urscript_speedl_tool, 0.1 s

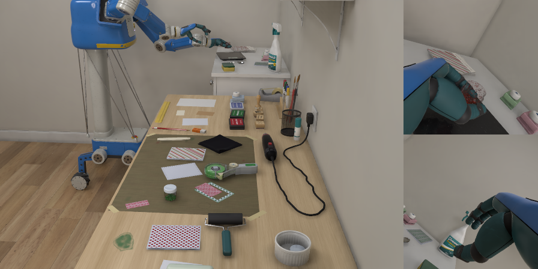R 4 400 2432, 78 61 12, 61 -79 10, 45, tips 15 17 124, 21 76 126, 5 77 126. L 183 511 2749, 90 32 -28, -30 0 -95, 9, tips 18 -28 124, 16 -58 124, 7 -46 60. Base. Camera 693, 0 38 92, 100 0 0

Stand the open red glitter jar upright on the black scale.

speedl(in_tool([0.000, 0.000, 0.000, 0.00, 0.00, 0.00]), a=5) # right
rq_move(136) # right
set_thumb([0.000, 0.000, 0.000]) # right
set_index([0.000, 0.000, 0.000]) # right
set_middle([0.000, 0.000, 0.000]) # right
speedl(in_tool([-0.072, -0.006, 0.076, 0.00, 0.00, 0.00]), a=5) # left
rq_move(255) # left
set_thumb([0.000, 0.000, 0.000]) # left
set_index([0.000, 0.000, 0.000]) # left
set_middle([0.000, 0.000, 0.000]) # left
set_base([0.000, 0.000, 0.00])
